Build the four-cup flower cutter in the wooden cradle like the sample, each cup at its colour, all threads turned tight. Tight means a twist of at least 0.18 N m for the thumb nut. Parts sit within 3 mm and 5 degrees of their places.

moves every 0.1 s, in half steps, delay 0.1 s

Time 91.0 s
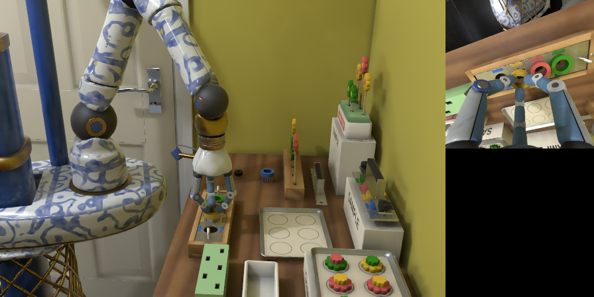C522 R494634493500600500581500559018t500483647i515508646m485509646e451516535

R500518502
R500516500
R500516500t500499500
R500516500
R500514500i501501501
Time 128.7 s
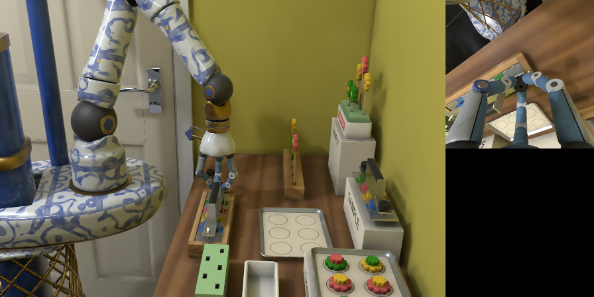C522 R497635523500600500596500530016t500486644i516504645m488514645e446517552

R500498502500556500500t500510495i484495492m511486492
Rt500496502i508513507m491496503
Rt500494502i509514507m489496503
Rt500495501i509514507m491497502
Rt500497500i508513505m496499500
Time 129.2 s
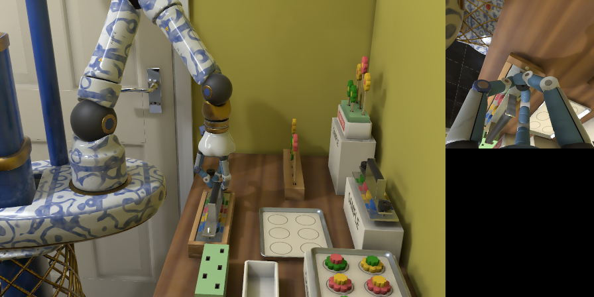C522 R497635523500600500599500487017t500485645i512491640m489518645e447518558

Rt500497500i505511503m496498500
Ri502510502m496498500
Ri501507501m498498500
Ri499503500m500499500
R500498500i500501500m501499500
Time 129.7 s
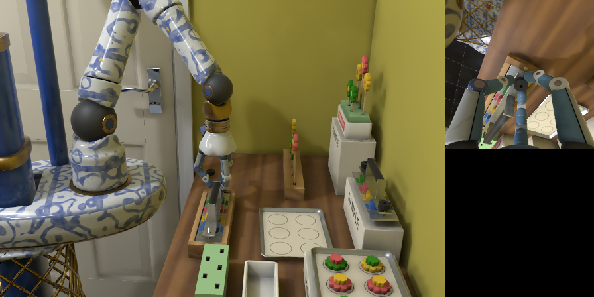C522 R497635523500600500599500488026t500482644i521507646m483515646e447518558

R500488500t500497501i500502500m499498500
R500476500t500498502i497502500m498496501
R500470500t500504502i492499500m503494501
R500472500500494500500t500509501i489496500m507493501
R500482500500454500500t500504500i497499500m503498500
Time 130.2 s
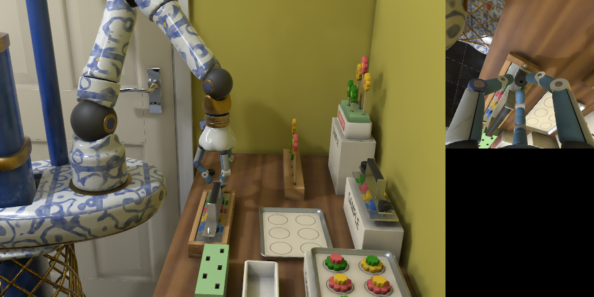C522 R497631524500600500599500488025t500480646i518510646m482511646e443517556

R500496500500410500500t500511495i485492492m515491492e489486459
R502502500500390500500t500502500i498499500m502499500
R500502500500388500500t500506498i491495496m509495496
R500502500502388500500t500518488i478487482m523487482
R500502500502386498500t500499502i502501502m498501502
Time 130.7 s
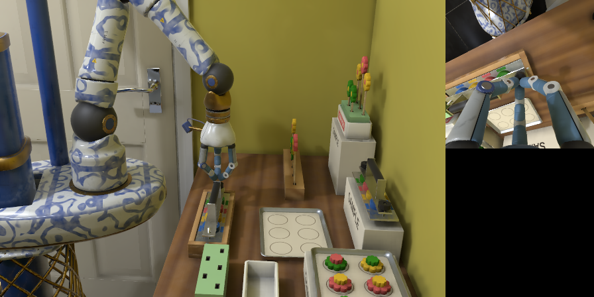C522 R497629524500600500586500551003t500490645i508504644m492505644e440514546

R502502500500386498500t500498501i501501501m499501501
R500502500500386500500i502501501m498501501e502498489
R502502502502388500500t500499500i502502501m498501501
R500502502502386500500t500510495i489494493m512494493
R500502500500386498500t500519489i477487483m523487483
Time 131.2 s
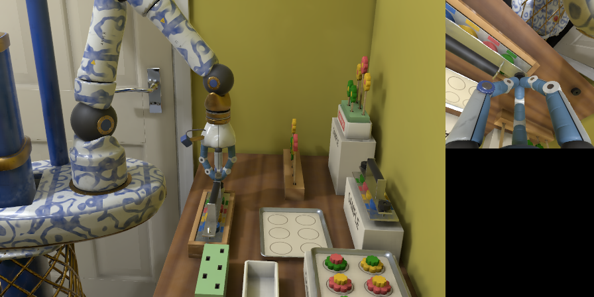C522 R498630524500600500488500599002t500490645i508504644m492504645e440513541

R500504500500390498500t500523485i472484476m528484476
R500510500502418500500t500496502i503502502m497502502
R500516500502448500500t500497501i502501501m499501501
R500512500500474500500t500496502i504502502m496502502
Rt500499501i500499500m500499500
